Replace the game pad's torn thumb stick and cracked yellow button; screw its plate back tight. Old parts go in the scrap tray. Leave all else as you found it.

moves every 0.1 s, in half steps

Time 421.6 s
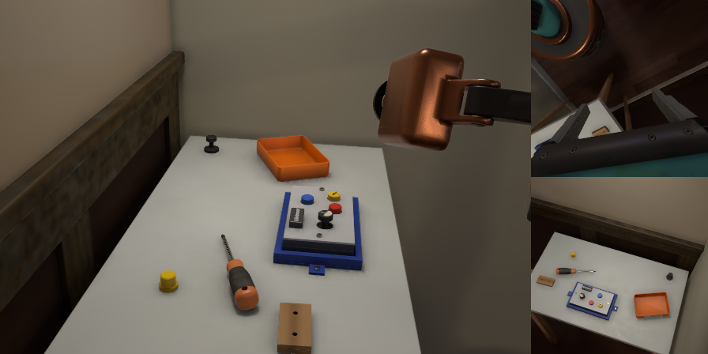C525 R555568335500600500463500407110

R502498501500500500460
R498500506502502501460
R491502513503504502460
R477508530507510507467
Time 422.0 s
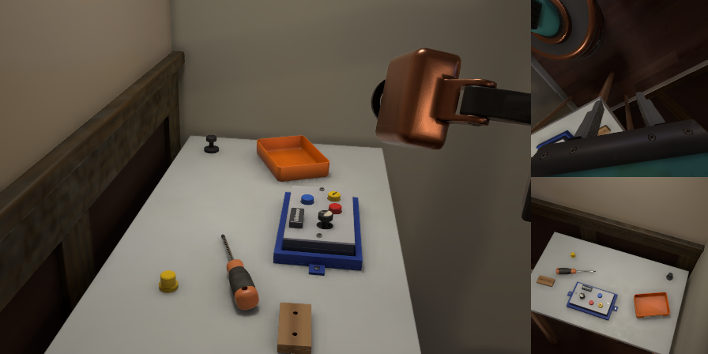C525 R554568336499600501461501408047

R461516551512516511500
R445524571516524516500
R432530587519528518500
R426532595521530519500
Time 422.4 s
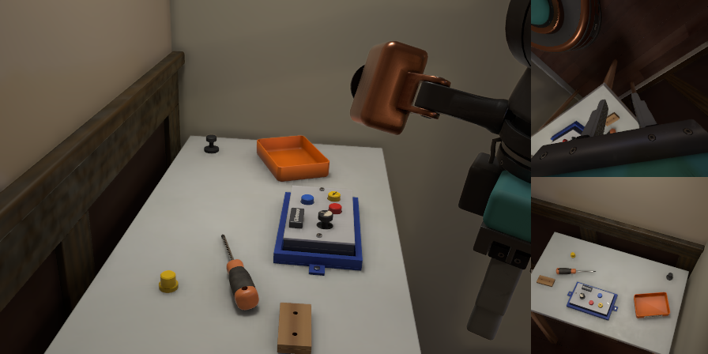C525 R544573349492599511448505414043

R423532600523532520500
R424530598524532521500
R423530600524532521500
R424530598524532521500
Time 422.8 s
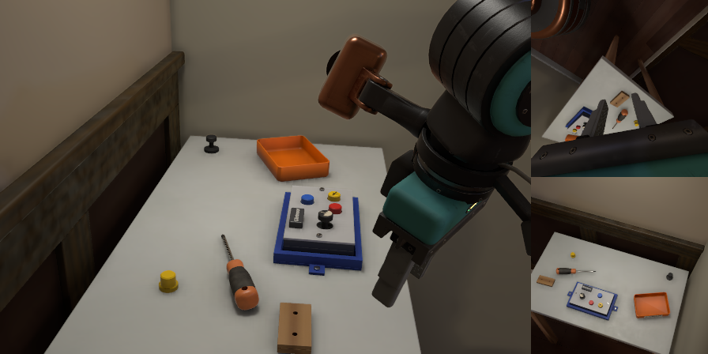C525 R530579366484595527432509427043

R423532600524532521500
R423532600524532521500
R424530598524532521500
R429528594523530520500
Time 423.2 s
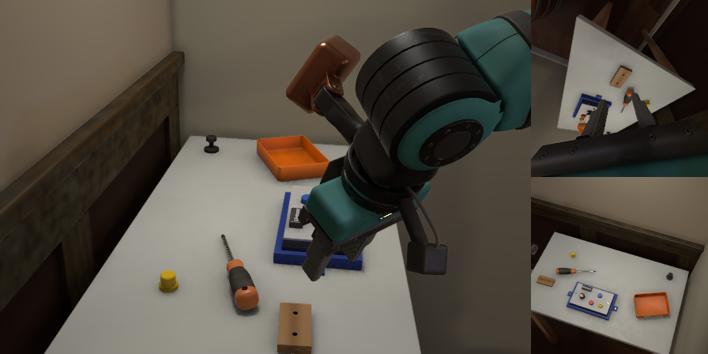C525 R516585383480588543418509443043

R437524586521528519500
R451518569516522516500
R466512547512516511500
R482506527
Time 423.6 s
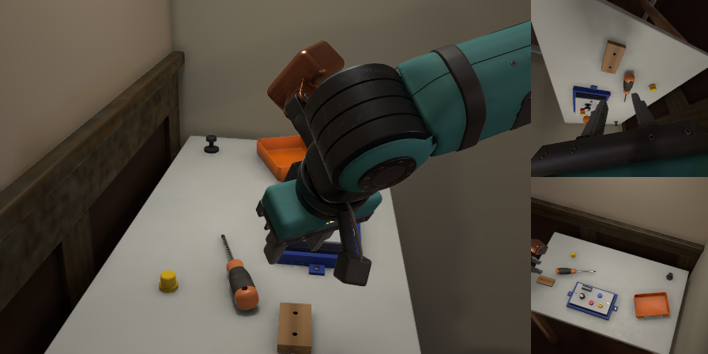C525 R508588394479582554411507455043

R492502512
R499498504502500501500
hold
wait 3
R504494501
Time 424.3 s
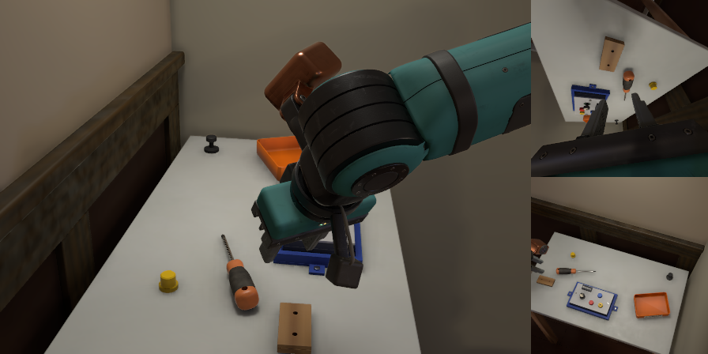C525 R507589395479581555411507456043

hold
hold
hold
R501498503
R497498508501502503500
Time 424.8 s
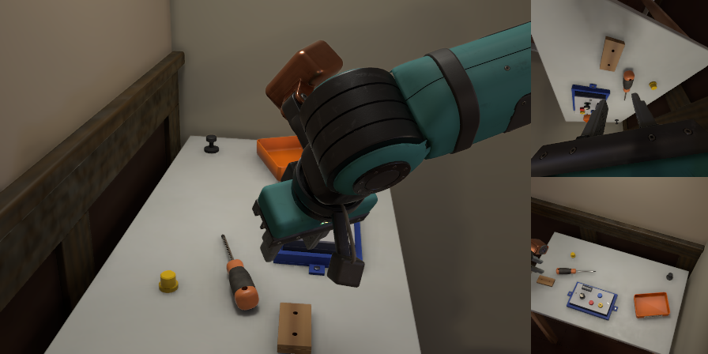C525 R507588395479581555411507456043

R492500516502504504500
R479514534506510506500
R468530551509514508500
R457550567512518511500
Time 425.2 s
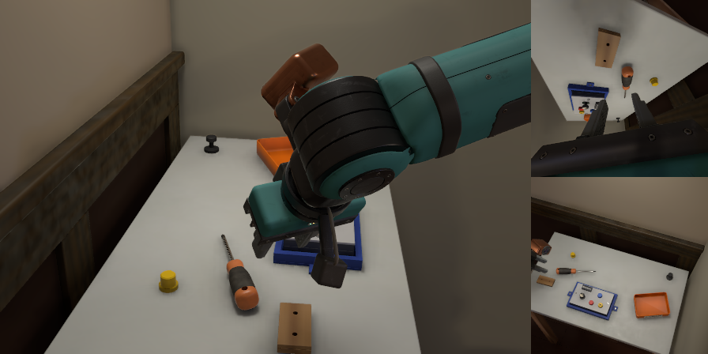C525 R504591400479579558408505460043

R452560574514520512500
R452562571514520512500
R459556564512518511500
R473542544509512508500
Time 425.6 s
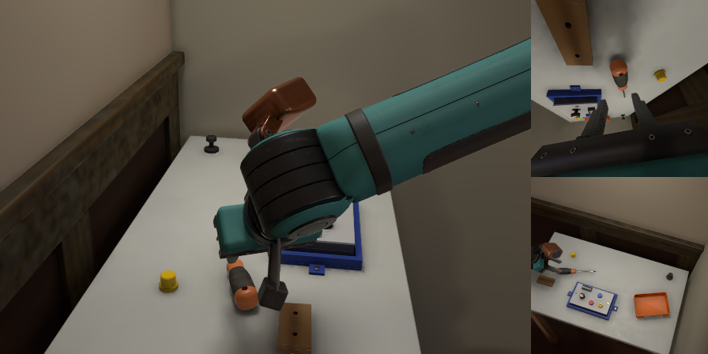C525 R495602412481573566404501472043

R484528528506508506500
R494514513
hold
hold
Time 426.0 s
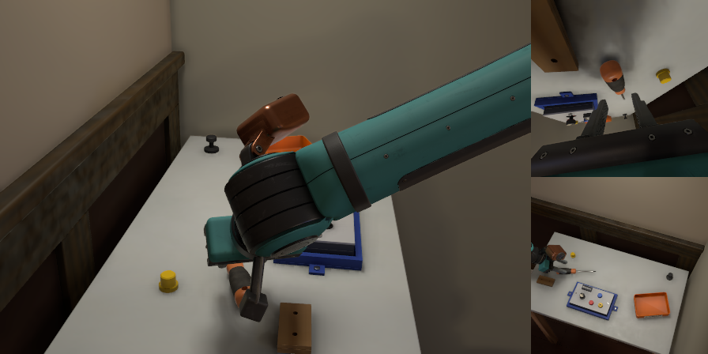C525 R493606416482571568403499475043

hold
R502510501
R502524501
R501542503
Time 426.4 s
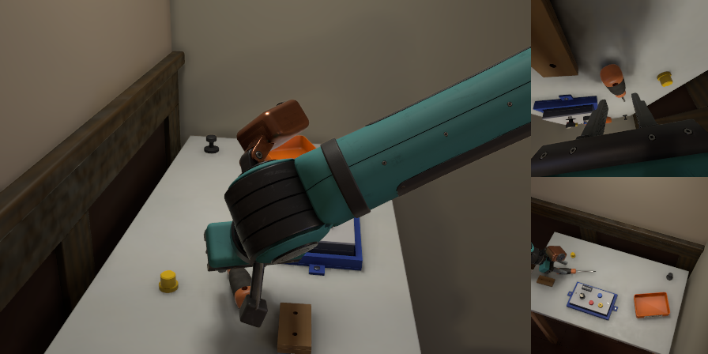C525 R493609416482571568403499475043

R502550504
R502544504
R502532501
hold
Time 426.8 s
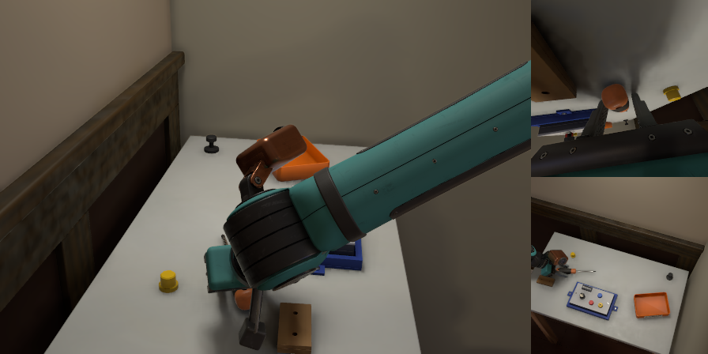C525 R493616416482571568403499475043

R503506499
hold
R502500501500500500460
R502500501500500500460
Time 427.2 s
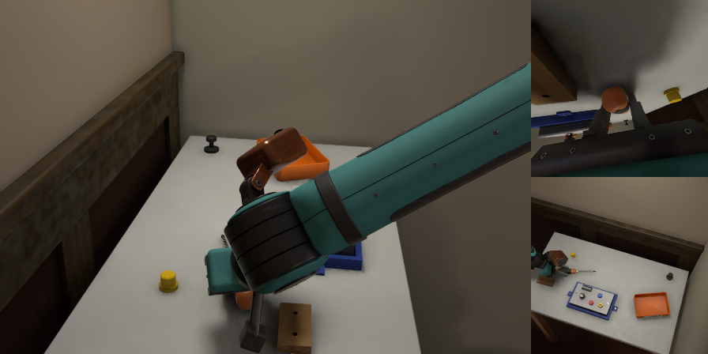C525 R493616416482570569403500475031

R502500501500500500469
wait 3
R501488503497502501500
R498476503495506504500
R496462507489514512500
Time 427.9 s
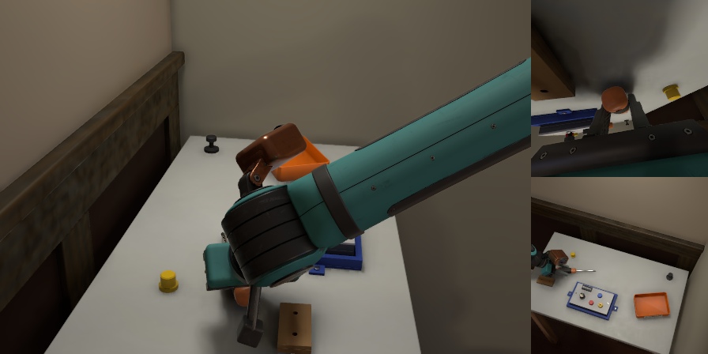C525 R492615416483571568403498477031

R496454509484524520500
R494452513479530524500
R494454516479532524500
R494458520479532524500
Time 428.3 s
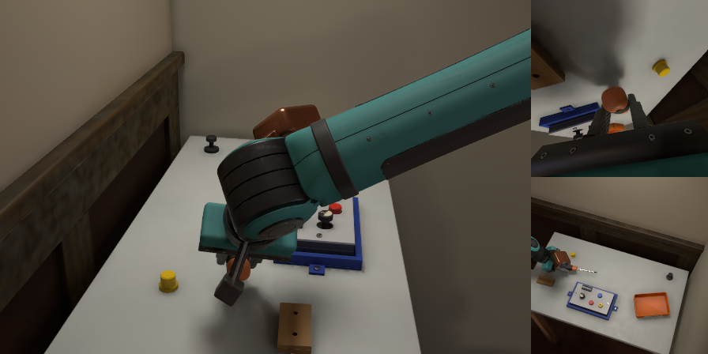C525 R491607418484577562402483496031

R495460521479532524500
R496460524478532526500
R497460527478532526500
R498460528479532524500
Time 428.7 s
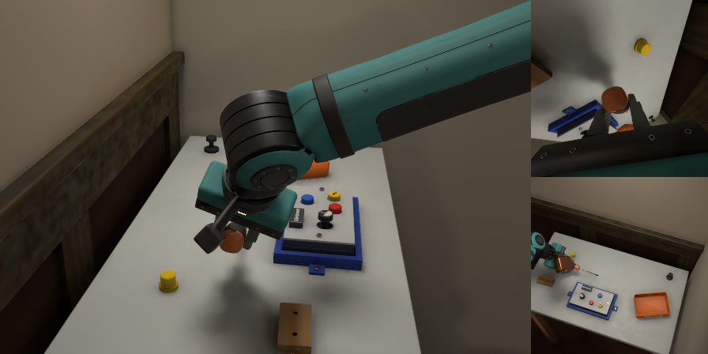C525 R490601422483582554407468518031

R500460532479532524500
R504460534479532524500
R505460535479532527500
R508458539479532527500
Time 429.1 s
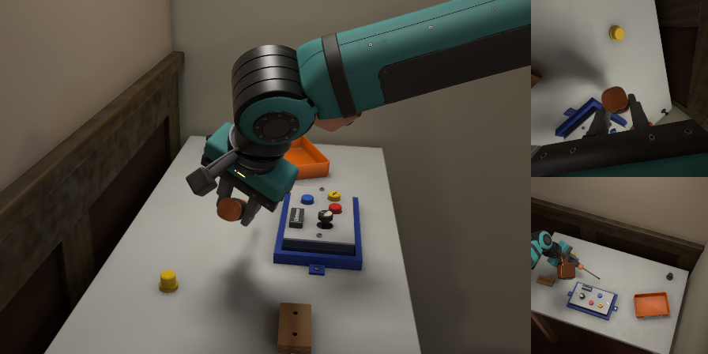C525 R490594428480586547418459540031

R509462537479530524500
R508472527484520516500
R505484513493510507500
hold
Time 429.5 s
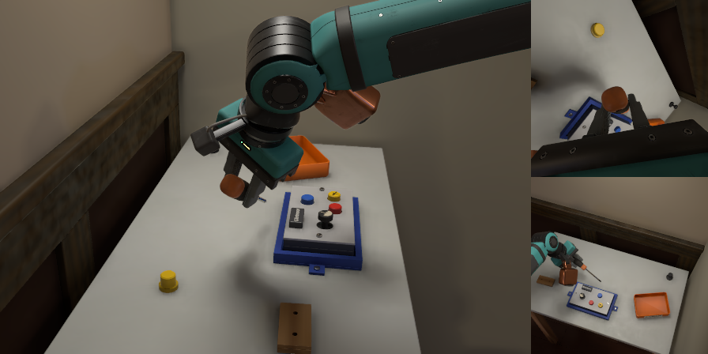C525 R491590433477588542428456553031

hold
hold
R506484516493512510500
R510472531485522519500
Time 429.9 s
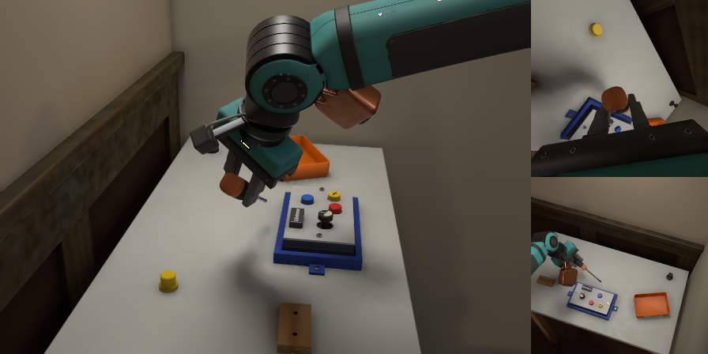C525 R491589434476588541431455556031

R516460544479530524500
R519460547478532526500
R521462548478532526500
R525462548478532526500
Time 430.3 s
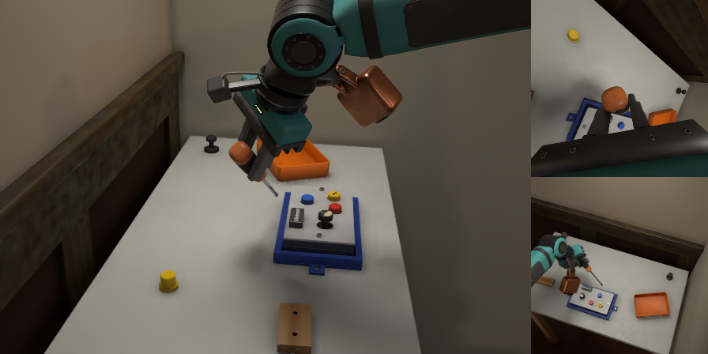C525 R494583442469589534451454574031

R529462551479532524500
R530464552479532524500
R532464553479532524500
R535466552479532524500
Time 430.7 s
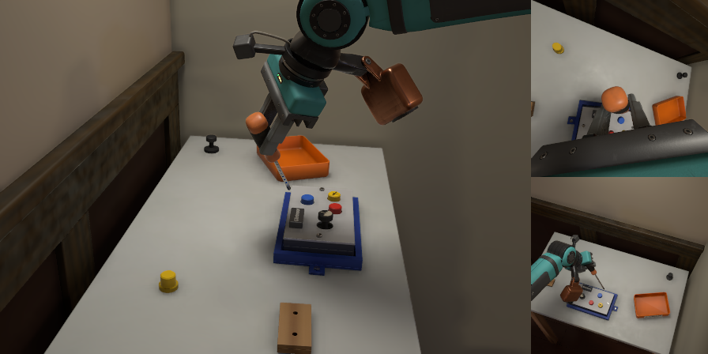C525 R499577451462588529473460588031

R537468552479532524500
R541470554479532524500
R544472553479532527500
R546474553479532527500
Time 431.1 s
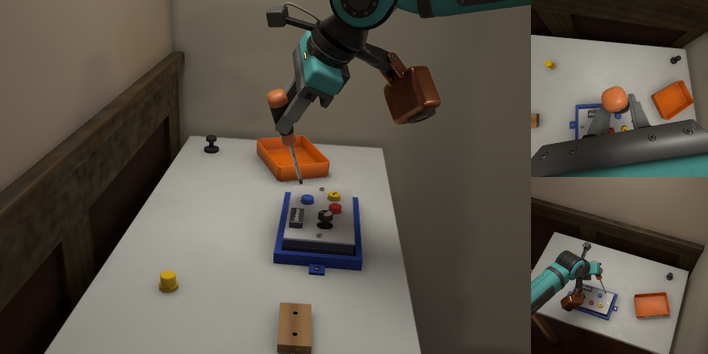C525 R506572460454585526497470595031

R547476551479532527500
R550480551479532524500
R552484552479532524500
R555486551479532524500
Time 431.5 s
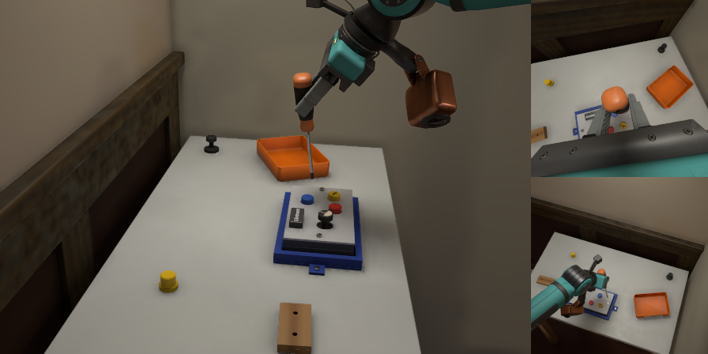C525 R515569470446580525520484597031

R557492548479532524500
R555498544480530523500
R543508534483524518500
R527514521489516512500
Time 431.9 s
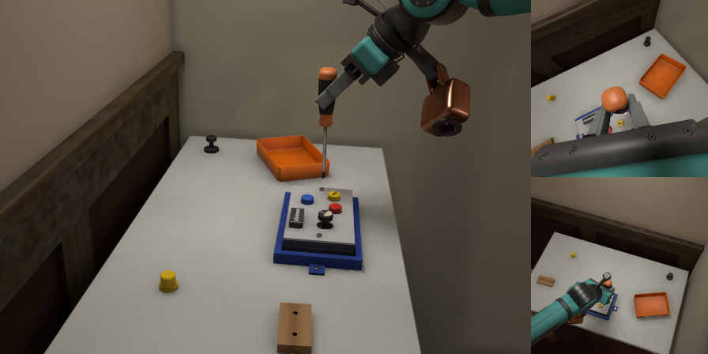C525 R523569477440576525538499593031

R513512509
hold
hold
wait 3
R502498497
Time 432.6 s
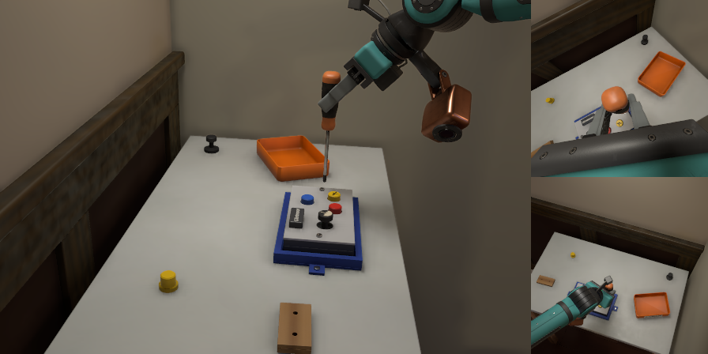C525 R524571478439575526539501592031

R501498496
hold
hold
hold
R498502496
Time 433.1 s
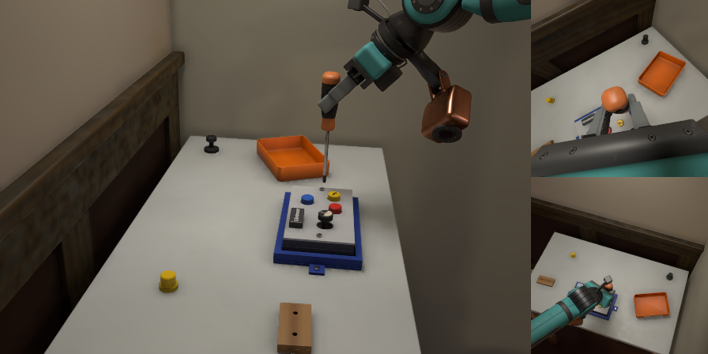C525 R524571478439575526539501592031

R496506495
R496512495
R499512497
hold
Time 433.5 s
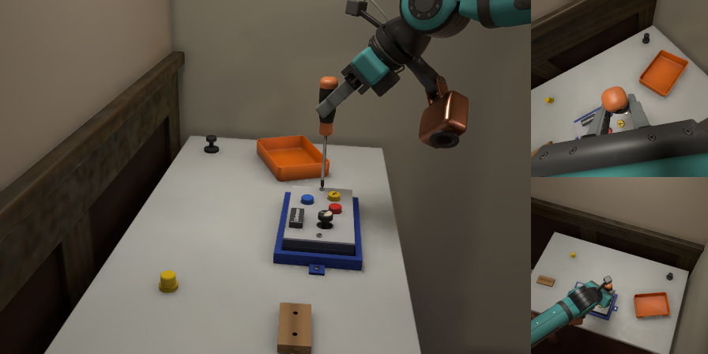C525 R523573477439575526539501592031

hold
hold
R498502499498490499500
R499502497500478500500
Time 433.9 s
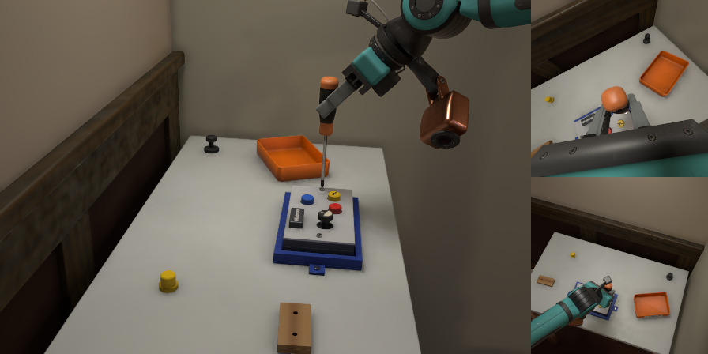C525 R523573477438575524537501593031

R499502497500466500500
R502502497500460500500
R502502497500456500500
R502502497500452500500
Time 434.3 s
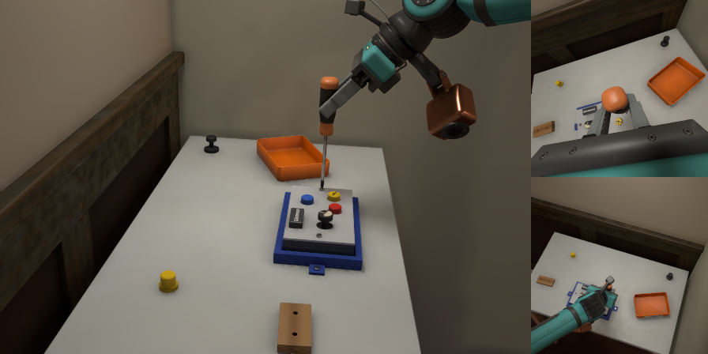C525 R523573476434575507513502599031

R502502497501452498500
R501502498503452499500
R501500498503452499500
R504500498504454501500
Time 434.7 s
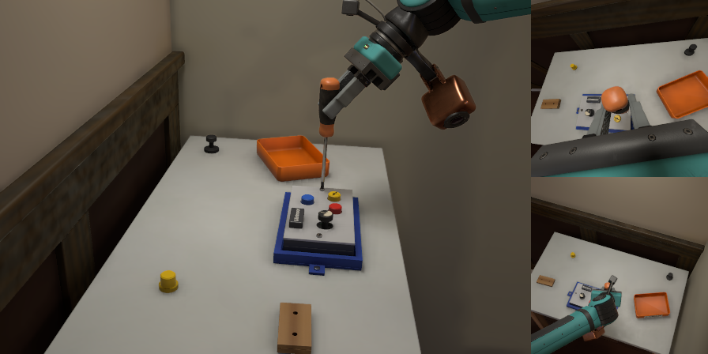C525 R523573476435575487483503599031

R503500499506454499500
R504500498504454501500
R503500499504452498500
R504500498503454499500
